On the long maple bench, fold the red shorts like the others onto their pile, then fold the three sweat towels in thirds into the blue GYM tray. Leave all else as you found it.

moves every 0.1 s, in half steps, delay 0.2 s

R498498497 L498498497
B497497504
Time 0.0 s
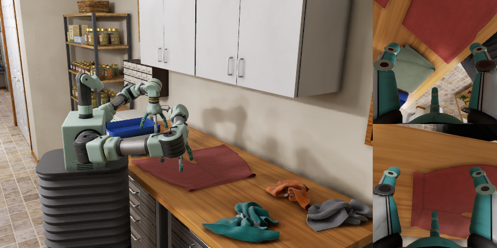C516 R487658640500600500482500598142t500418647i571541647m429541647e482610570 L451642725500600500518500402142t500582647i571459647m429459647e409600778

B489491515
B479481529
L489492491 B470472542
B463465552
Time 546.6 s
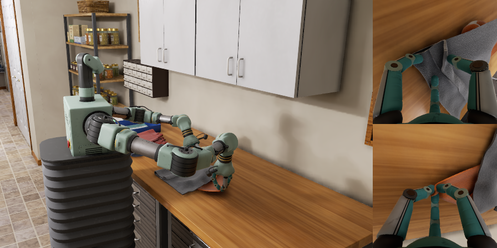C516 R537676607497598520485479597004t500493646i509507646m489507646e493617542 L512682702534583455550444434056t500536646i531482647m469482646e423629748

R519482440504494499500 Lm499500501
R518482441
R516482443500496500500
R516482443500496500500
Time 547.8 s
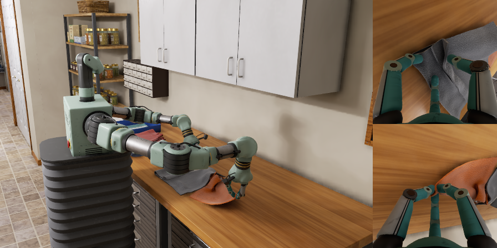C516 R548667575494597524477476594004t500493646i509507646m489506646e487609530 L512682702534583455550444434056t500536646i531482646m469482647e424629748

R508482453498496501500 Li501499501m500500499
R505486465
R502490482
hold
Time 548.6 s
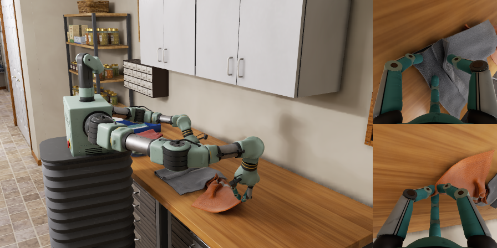C516 R552663562494597523474476594004t500493646i509507646m489506646e487606529 L512682702534583455550444434056t500536646i531482647m469482646e424629748

R495498503
hold
hold
hold
Li500499500
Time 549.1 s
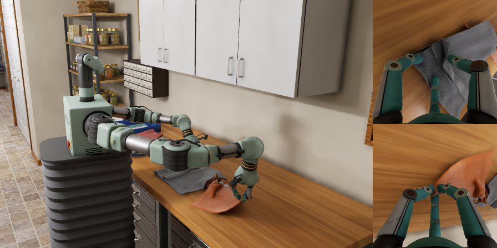C516 R552663562494597523474476594004t500493646i509507646m489506646e487606529 L512682702534583455550444434056t500536646i531482647m469482647e424629748

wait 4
L497498502
L495498506 B500498500
L491498511 B501495500
L489498512i501499500 B501493500
L488498514 B502492500
L487498516 B502491500
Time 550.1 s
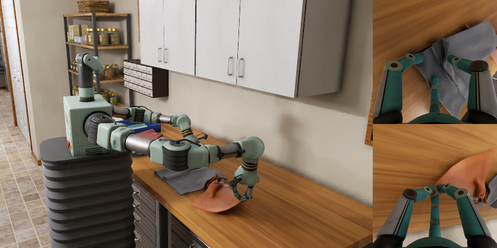C516 R553663562494597523474476594004t500493646i509507646m489506646e488606529 L512682703534583455550444434056t500536646i531482647m469482647e424629748

L483500521m499500500 B502489500
R497496502 L483500524 B502488500
L481498525 B502487500
L479498526 B502486500
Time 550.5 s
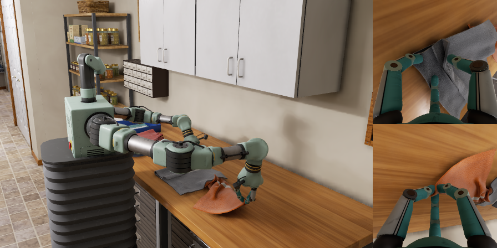C516 R555663558494597523474476594004t500493646i509507646m489506646e490606525 L512682702534583455550444434056t500536646i531482646m469482647e423629746

L478498528 B503485500
L477498530 B503484500
L477498530 B503484500
L477498530 B503484500
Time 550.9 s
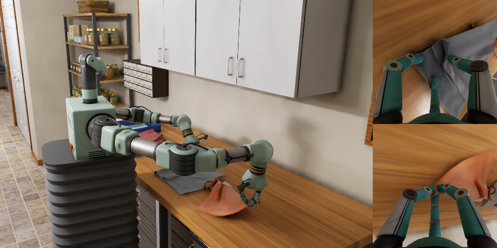C516 R559663553494597523474476594004t500493646i509507646m489506646e493606520 L512682702534583455550444434056t500536646i531482646m469482647e423628744

L476498532i501498501 B503484500
L477498533 B502484500
L477498533m500499500 B502484500
L477498530 B503485500
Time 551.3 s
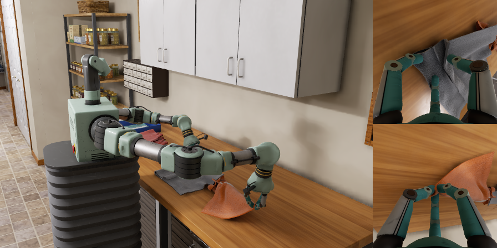C516 R563663547494597523474476594004t500494646i509507646m489507646e497606514 L512682702534583455550444434056t500536646i531482646m468483647e422628741

L479498529i500501500m500498500 B503486500
L482498527i499501499m500499500 B502487500
L481498525 B502488500
L482496523 B502489500
